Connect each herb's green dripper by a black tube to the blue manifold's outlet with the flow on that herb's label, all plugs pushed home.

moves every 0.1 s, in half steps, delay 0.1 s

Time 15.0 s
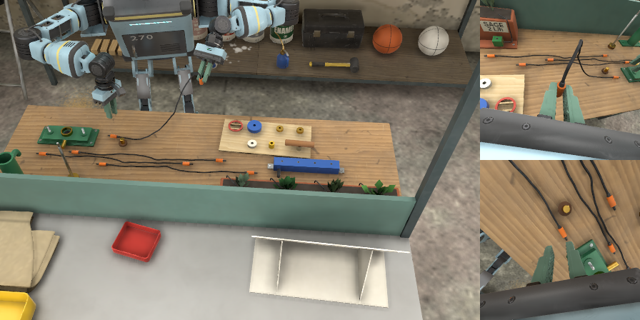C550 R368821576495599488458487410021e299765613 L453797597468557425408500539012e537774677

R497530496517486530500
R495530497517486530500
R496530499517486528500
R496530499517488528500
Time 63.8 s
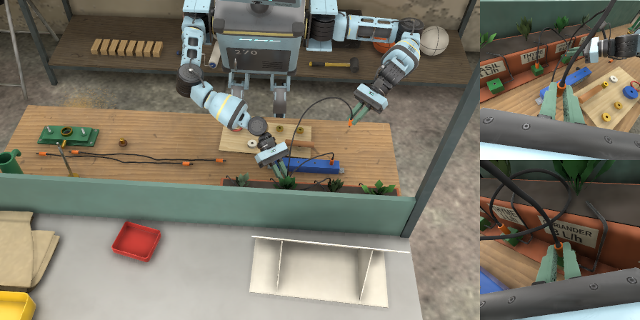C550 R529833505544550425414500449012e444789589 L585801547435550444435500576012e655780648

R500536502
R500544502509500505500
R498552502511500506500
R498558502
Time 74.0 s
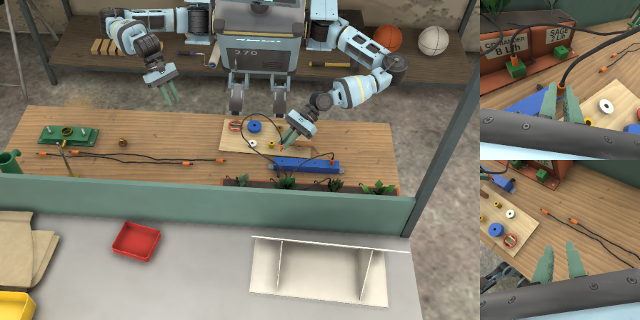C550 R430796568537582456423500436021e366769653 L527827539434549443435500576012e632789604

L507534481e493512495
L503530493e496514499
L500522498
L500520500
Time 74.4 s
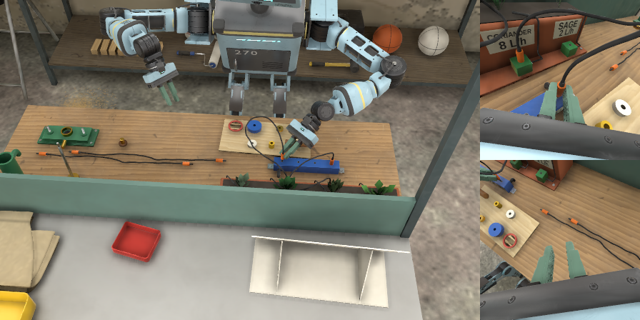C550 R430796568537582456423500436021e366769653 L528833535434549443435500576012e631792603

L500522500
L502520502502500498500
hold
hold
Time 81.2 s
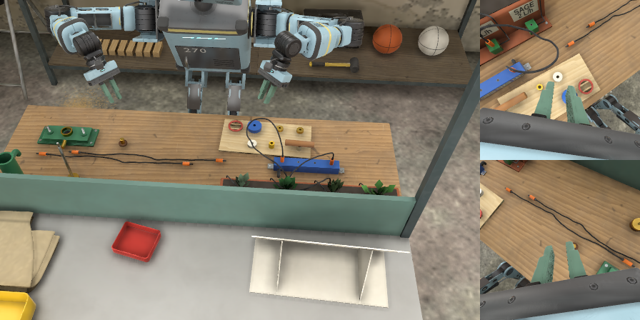C550 R376796571537582456424500435021e313769656 L508794567464588469435500576021e591764627

B500462501
B500463501
B500464501
B500465500
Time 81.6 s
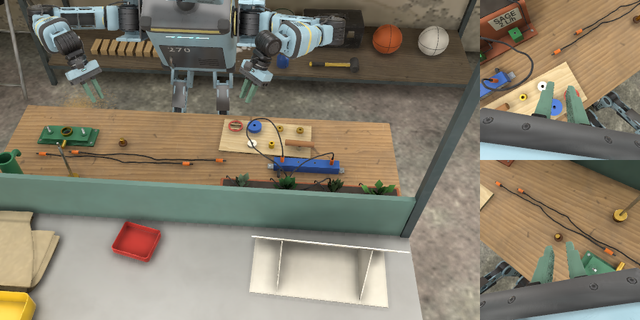C550 R359796572537582456424500435021e297769657 L492794569464588469434500575021e575764629

B500467500
B500469501
B500471501
B500473501
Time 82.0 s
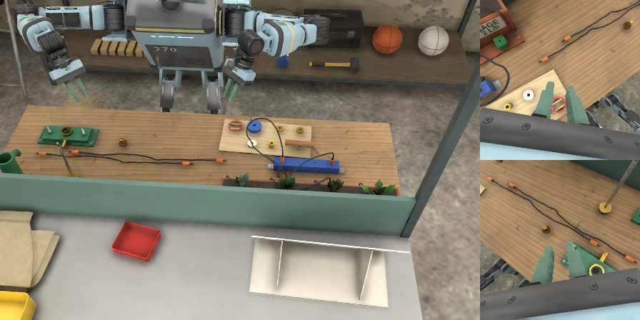C550 R345796573538582456424500435021e282769658 L478794570465588469434500575021e560764630

B500475501
B500478501
B501481500
B501484500
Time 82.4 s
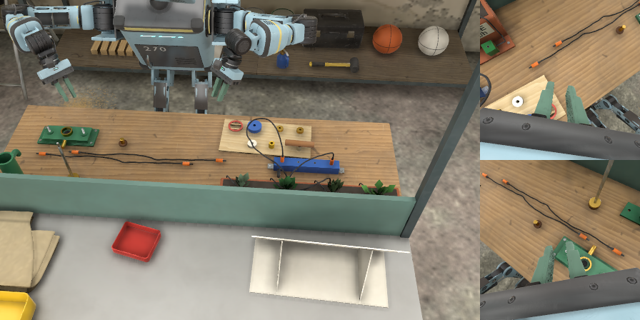C550 R335796574538582456425500434021e271769658 L467794570465588469434500575021e549764631

B500487500
B500490500
B500494500
B500497500
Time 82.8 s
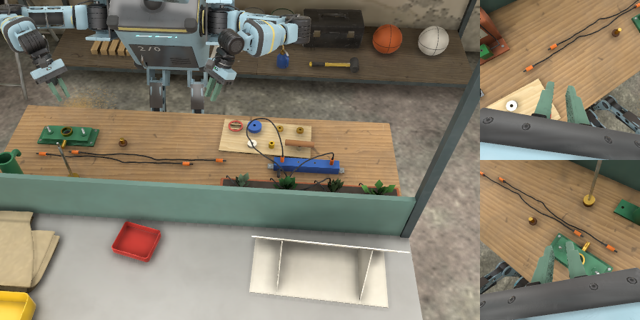C550 R330796574538582456424500434021e266769658 L462794571465588469434500575021e543764631

hold
hold
hold
hold
R493506495503496506500 L493506493501504496500
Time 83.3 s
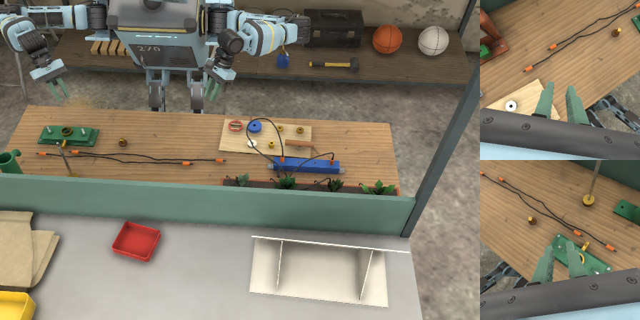C550 R330796574538582456424500434021e265769658 L462794571465588469434500575021e543764631

R486512488506492511500 L487512484502508489500
R478518479509488517500 L479518473505512483500
R471524472512486522500 L472524466506516477500
R466528469513484526500 L469528461508520474500
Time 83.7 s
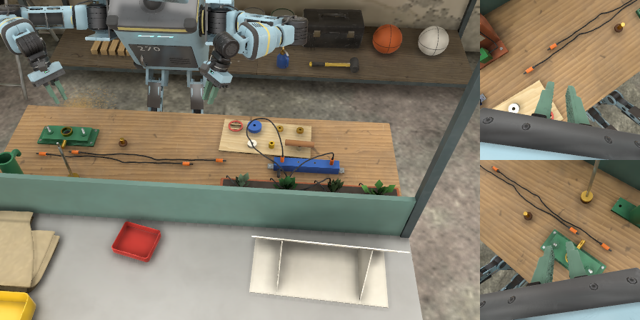C550 R327798571533586462428497430021e266767654 L459796568469591473438503579021e539762626

R464530469513482528500 L469530461508522472500
R465530471515480530500 L471532460508522472500
R467530473515480530500 L471532462508520472500
R467530475513482528500 L474534464508520472500
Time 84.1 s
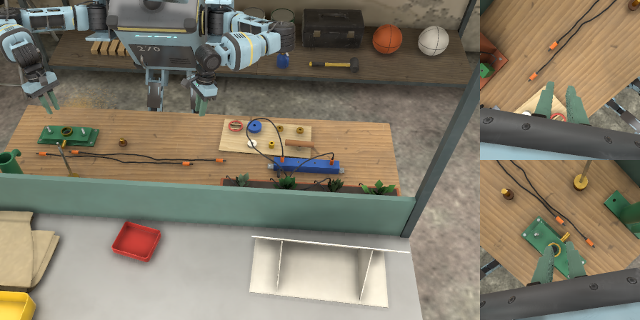C550 R319805565519595475440491421021e271764644 L453803559485597482453509588021e525759611

R467532475513482528500 L474534464508522472500e427486453
R470534477515482528500 L474534464508522472500e424490456
R472534476515482528500e531490456 L476534466508520472500
R472536478513482530500e533490456 L478540467508520472500
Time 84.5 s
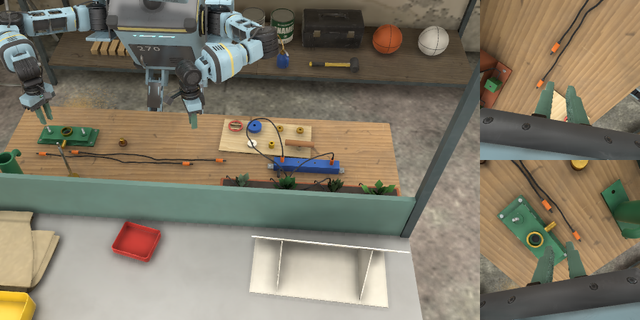C550 R313812559501599487454489412021e276762634 L447810551503599490470511595021e509756600

R472536480513480528500 L479540469508522472500
R475540482515480528500 L481540473508522472500
R475540484515482528500 L484542474506520473500
R477542486513482528500 L486546474506520473500
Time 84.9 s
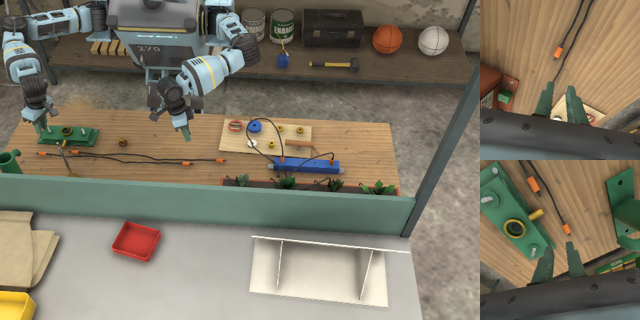C550 R307820555481598497470491405021e283762626 L442819544523597494488509599021e493759593

R480542487513482528500 L488550476508522472500
R484542489513482528500 L489550482508520474500
R486542490513482526500 L493546485506518477500
R491532495510486521500 L496538490505514483500
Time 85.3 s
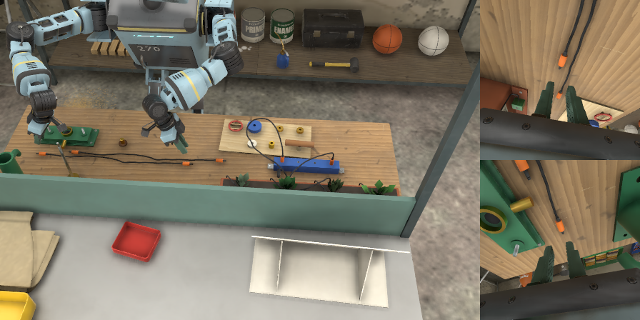C550 R302829552460592503484496401021e290764618 L440829539541591495505504600021e478765588

R493522497506492513500 L497526494504510487500
R496510499503496506500 L500514498501506494500
R498504500500498502500 L500504500
hold
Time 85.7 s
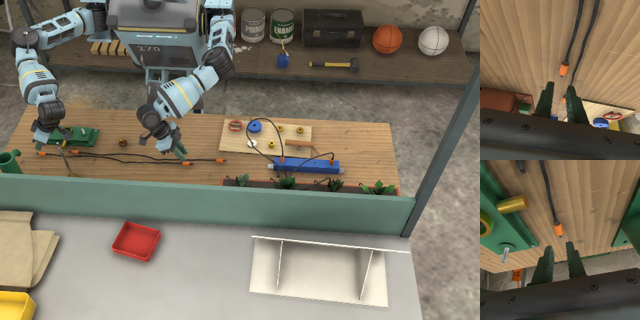C550 R301835551450587504492500400021e294766614 L439835538550587494513500599021e471769587

hold
hold
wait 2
R502498500
hold
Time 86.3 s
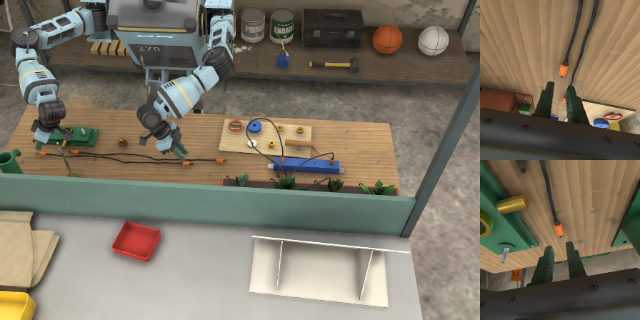C550 R301835551450587504492500400021e293766614 L439835538549587494513500599021e471768587

hold
hold
R500516498500502500500 L500516500500498498497
R500532498 L500532500500496498500
R500542498500502500500 L498542500500494500500
